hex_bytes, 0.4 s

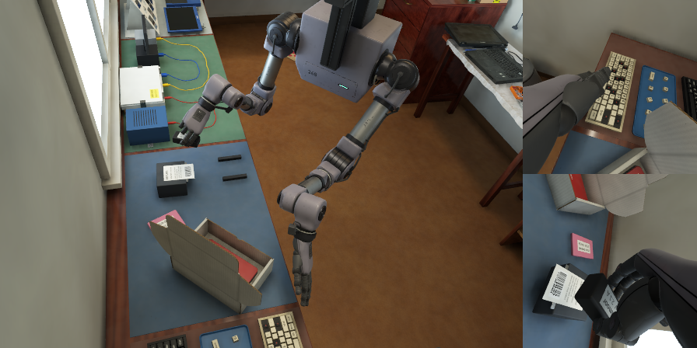R -199 1019 1059, -51 85 11, -20 0 -98, 36, tips 16 21 124, 23 72 125, 5 72 125, -12 42 56, -28 40 50. L 124 1030 523, -68 71 -18, -62 -42 67, 29, tips 55 -104 74, 30 -143 97, 5 -153 102, -20 -145 97, -44 -120 88. Base. Camera 1989, 5 75 66, 100 -7 0

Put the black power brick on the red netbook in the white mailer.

71F95F73F71C8086A2C82800800800800800800800800800800800800800800800800800800800800800B20800800800800800800800800800800800800800800800800800800
